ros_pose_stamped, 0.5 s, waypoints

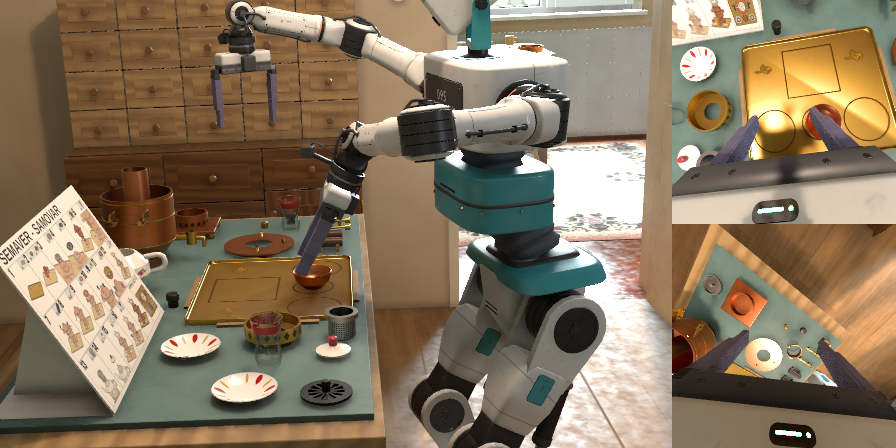R 463 -521 286, 0 0 -100, -97 -23 0, 128. L 461 64 103, 45 -12 -89, -26 -97 0, 95. Base. Camera 818 1760 675, -23 -93 -28, -97 25 -4
right_pose: {position: {x: 0.4629, y: -0.5209, z: 0.2856}, orientation: {x: -0.784, y: 0.621, z: 0.001, w: 0.000}}
right_gripper: {position: 0.1280}
left_pose: {position: {x: 0.4614, y: 0.0645, z: 0.1031}, orientation: {x: 0.963, y: -0.125, z: 0.237, w: 0.033}}
left_gripper: {position: 0.0948}
base: {forward: 0.0000, left: 0.0000, turn_left: 0.000}

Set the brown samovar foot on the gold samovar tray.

right_pose: {position: {x: 0.4628, y: -0.5210, z: 0.2857}, orientation: {x: -0.784, y: 0.621, z: 0.001, w: 0.000}}
left_pose: {position: {x: 0.5215, y: 0.2479, z: 0.1550}, orientation: {x: 0.978, y: -0.130, z: 0.161, w: 0.022}}
